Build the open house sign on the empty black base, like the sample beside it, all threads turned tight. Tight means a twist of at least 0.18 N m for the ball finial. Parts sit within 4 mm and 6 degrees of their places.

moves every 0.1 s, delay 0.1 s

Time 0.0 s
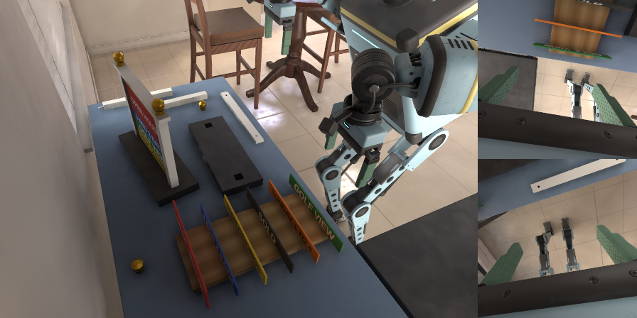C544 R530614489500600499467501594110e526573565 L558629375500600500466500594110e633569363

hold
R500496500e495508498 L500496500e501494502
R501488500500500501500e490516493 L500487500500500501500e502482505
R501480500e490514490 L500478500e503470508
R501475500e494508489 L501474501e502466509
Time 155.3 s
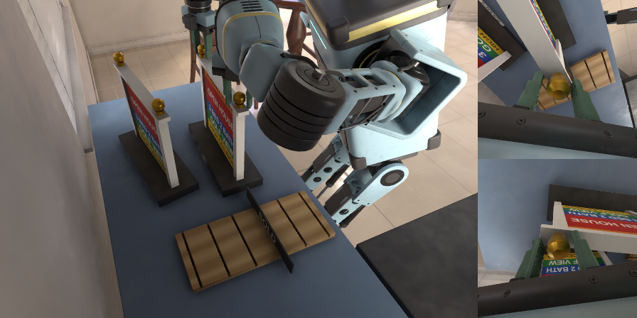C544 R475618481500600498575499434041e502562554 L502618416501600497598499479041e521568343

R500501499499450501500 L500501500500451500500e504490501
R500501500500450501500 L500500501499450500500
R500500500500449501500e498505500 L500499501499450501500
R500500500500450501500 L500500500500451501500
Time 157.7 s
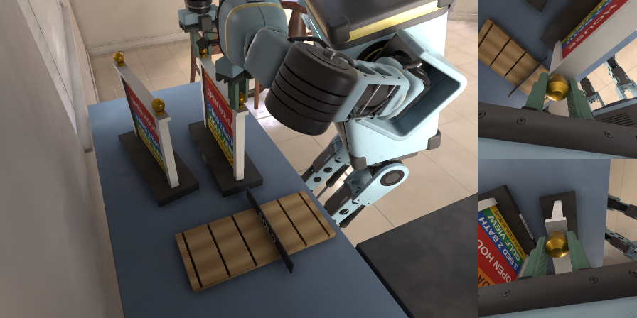C544 R474618480499600497593502537028e500569555 L501618416500600497565502576028e524561344

R501500501500550498500e503492499 L500500499501550498500e498509498
R501500501500551497500 L500501499501550498500
R501500501500551497500 L500501499500550499500
R502500501500551497500e504490499 L500500499500551499500
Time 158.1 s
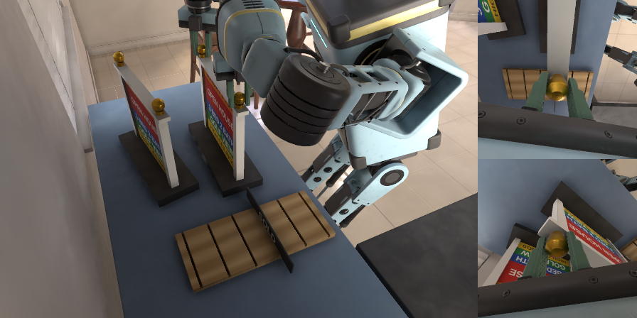C544 R474618480499600497593500462028e501565554 L502618416500600498599500511028e522565343

R502500501500551498500 L499500499500550499500
R502500501500552498500 L499501499500551499500e497507500
R502500500500552498500e504488496 L499501500500551499500
R500500499500552498500 L500501501501552499500
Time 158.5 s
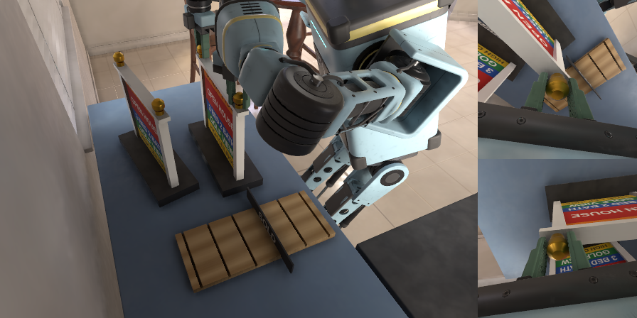C544 R475618481500600497541497409029e503561554 L502618416501600497580497440029e521570343

R499500499501552499500 L500501500501551500500
R499500500501552499500 L499501500501551500500e497510500
R500500501500552499500 L500501500500551499500
R500500501500552499500 L500501500500552499500e497507501
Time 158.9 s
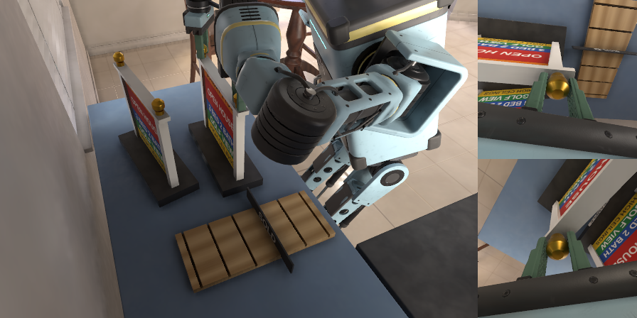C544 R475618480500600498465498406029e505556552 L501618416501600497516497401029e519574343

R500500500500551499500e506486495 L501501500501551499500
R500500499501552499500 L501501499501551499500
R501500498501548499500 L501501498500548499500
R500500500500530499500 L500501498500530500500
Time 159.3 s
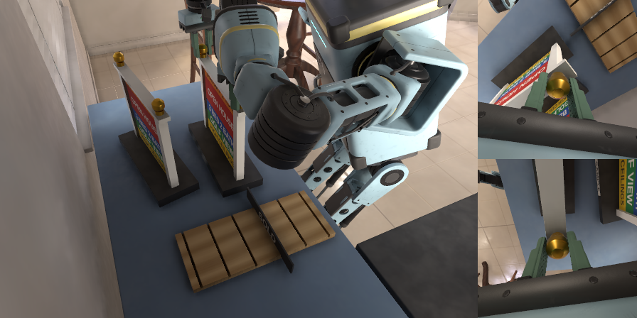C544 R475618480500600498410499456029e507551551 L502618417501600498444498417029e518577343

R500500502500512499500 L500501499500511500500
hold
hold
R500500501501500500518 L500501499500501500518
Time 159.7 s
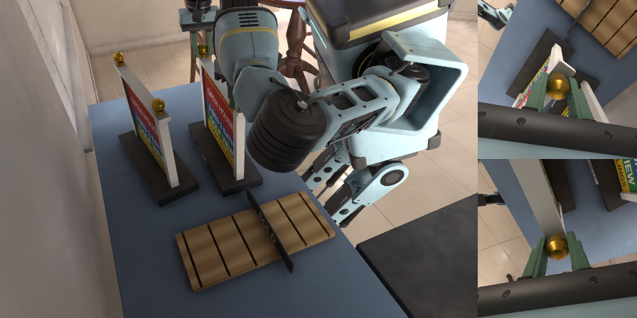C544 R475618480500600497404499473028e508549550 L502618417501600498431499428028e517579344

hold
hold
R500500501500500500500
R500500500
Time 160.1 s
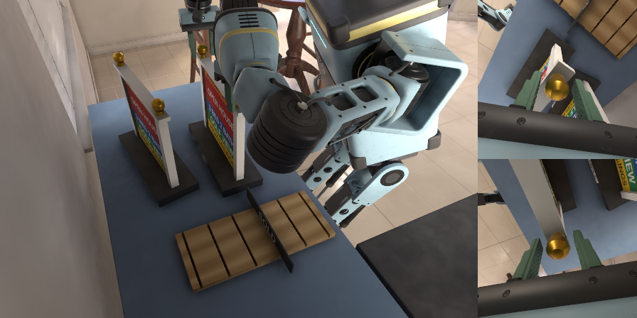C544 R475618480500600498404499473046e508549550 L502619416501600497430499428046e517579343

hold
hold
hold
R500491500 L500491500
R501480500 L500480500
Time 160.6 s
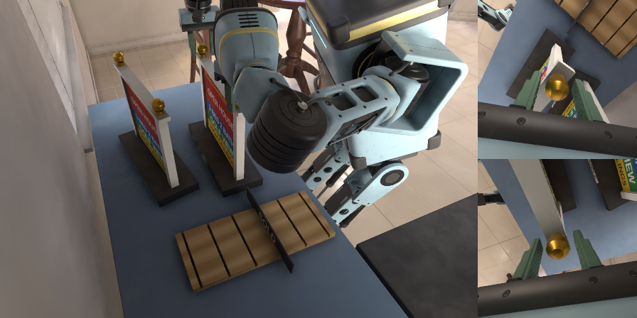C544 R475618480500600498404500473046e508549550 L502618416501600497430499428046e517579343

R505469500 L504469500e503480503
R511462501 L510462501e505473504
R519458502 L520458502e510466502
R526460502e510489503 L526459502e513467502
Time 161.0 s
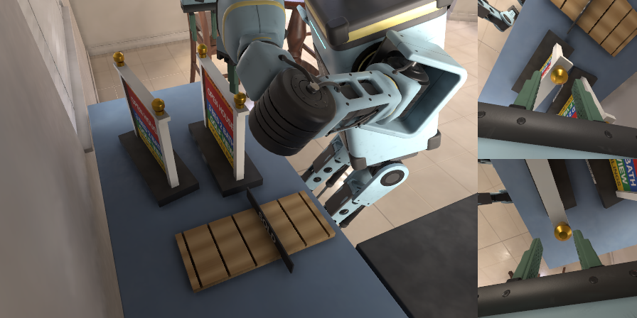C544 R478603481500600498404499473046e512545551 L505604416501600497430499428046e519571344

R524468501e513490507 L524468502e510476502
R517481502e508495505 L517480502e505487502
R508488501e503499504 L508488501
L502496500
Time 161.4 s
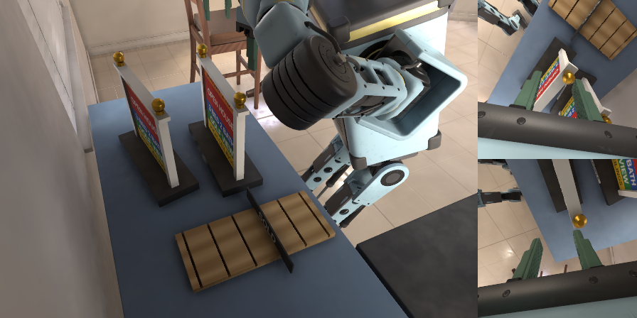C544 R487590481499600498404499473046e517540553 L514591417500600497430498428046e523560345

hold
hold
hold
hold
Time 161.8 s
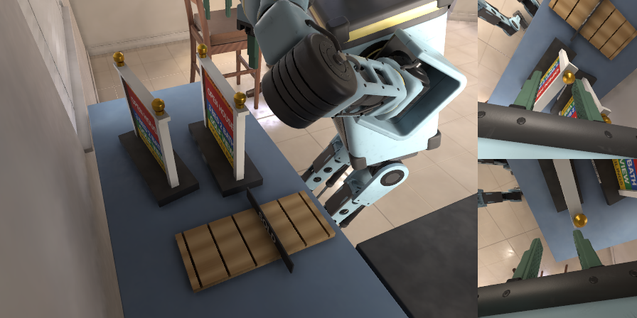C544 R487590481500600498404499473046e517540554 L514591417501600497430498428046e523560345

hold
hold
hold
hold
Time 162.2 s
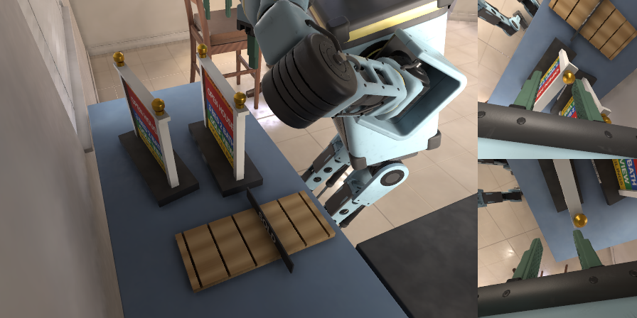C544 R487590481500600498404499473046e517540554 L514591417501600497430498428046e523560345

hold
hold
hold
hold
